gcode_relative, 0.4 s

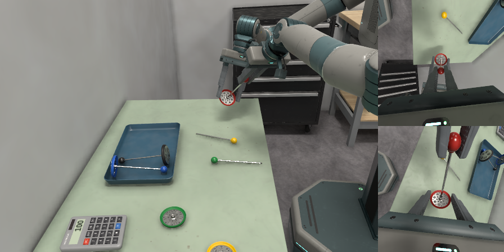R 594 109 99, 24 35 -91, 89 28 35, 66. L 532 181 199, 45 -53 -72, 85 50 17, 20. Camera 508 1147 609, 20 -83 -52, -98 -19 -7

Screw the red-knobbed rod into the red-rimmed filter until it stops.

T1 G91 G1 X0.0 Y0.0 Z0.0 A0.0 B0.0 C0.0 S56.3
T2 G91 G1 X-0.6 Y0.1 Z0.5 A-0.1 B0.1 C-0.2 S32.9
